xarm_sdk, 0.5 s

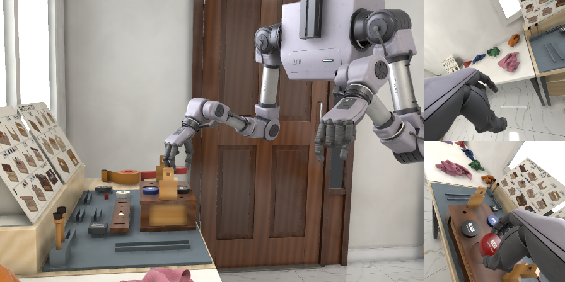R 389 -301 176, 0 2 -100, 100 7 0, 46, tips 15 16 124, 23 76 125, 5 76 125, -12 42 56, -28 39 51. L 379 301 294, 0 0 -100, -100 0 0, 38, tips 15 -10 124, 24 -82 125, 5 -44 74, -11 -40 66, -27 -38 59. Base. Camera 1228 884 438, -63 -77 -12, -77 63 2
right.set_servo_cartesian([388.8, -301.3, 175.8, -180.0, -1.1, 93.8])
right.set_gripper_position(404)
right.move_thumb(14.8, 15.8, 124.2)
right.move_index(23.2, 76.4, 125.1)
right.move_middle(5.0, 76.5, 125.3)
right.move_ring(-11.7, 41.9, 55.7)
right.move_little(-27.6, 39.5, 50.7)
left.set_servo_cartesian([379.4, 300.8, 293.9, -179.8, 0.2, -90.1])
left.set_gripper_position(335)
left.move_thumb(14.8, -10.2, 124.0)
left.move_index(23.7, -82.4, 125.5)
left.move_middle(5.0, -43.7, 74.2)
left.move_ring(-11.3, -39.9, 65.9)
left.move_little(-27.1, -37.7, 59.5)
base.move(0.0, 0.0, 0.0)

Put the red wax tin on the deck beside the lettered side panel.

right.set_servo_cartesian([387.7, -298.9, 140.1, -180.0, -1.0, 93.7])
right.set_gripper_position(271)
right.move_thumb(16.8, 37.9, 120.1)
right.move_index(22.2, 65.1, 123.2)
right.move_middle(5.0, 65.6, 122.9)
right.move_ring(-11.6, 42.0, 55.6)
right.move_little(-27.4, 39.6, 50.7)
left.set_servo_cartesian([379.8, 300.3, 293.8, -179.8, 0.1, -90.1])
left.set_gripper_position(337)
left.move_thumb(14.2, -9.9, 124.0)
left.move_index(24.1, -82.0, 125.3)
left.move_middle(5.0, -43.7, 74.3)
left.move_ring(-11.5, -40.3, 65.1)
left.move_little(-27.1, -37.9, 59.3)
